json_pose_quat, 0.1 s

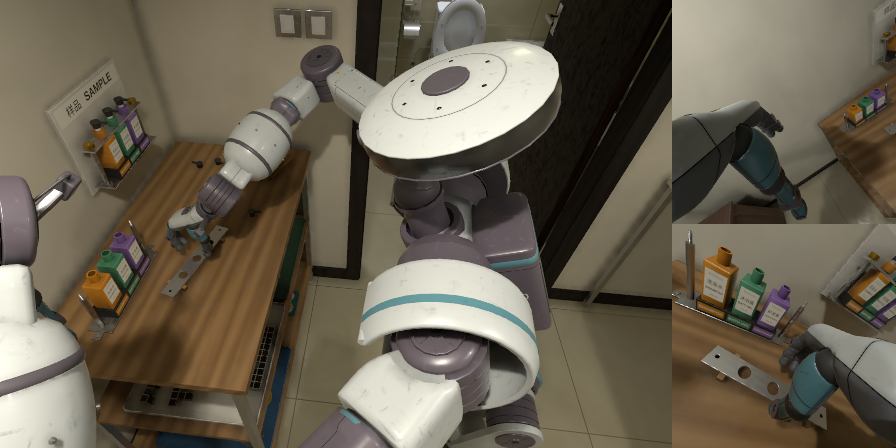R 705 -192 886, 3 -1 -100, 99 -16 3, 64, tips 21 15 154, 34 100 155, 9 100 155. L 607 307 1306, 0 0 -100, -100 0 0, 119, tips 21 14 152, 30 -130 154, 6 -130 154. Base. Camera 157 497 1761, 14 -70 -70, -98 -20 1
{"right": {"position": [0.705, -0.192, 0.886], "rotation": [0.012, 0.762, 0.647, 0.007], "gripper": 0.064, "thumb": [0.021, 0.015, 0.154], "index": [0.034, 0.100, 0.155], "middle": [0.009, 0.100, 0.155]}, "left": {"position": [0.607, 0.307, 1.306], "rotation": [0.000, -0.708, 0.706, -0.002], "gripper": 0.119, "thumb": [0.021, 0.014, 0.152], "index": [0.030, -0.130, 0.154], "middle": [0.006, -0.130, 0.154]}, "base": [0.000, 0.000, 0.000]}

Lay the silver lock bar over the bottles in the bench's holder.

{"right": {"position": [0.705, -0.192, 0.862], "gripper": 0.059, "thumb": [0.021, 0.018, 0.154], "index": [0.034, 0.098, 0.155], "middle": [0.009, 0.098, 0.155]}, "left": {"position": [0.608, 0.307, 1.307]}}
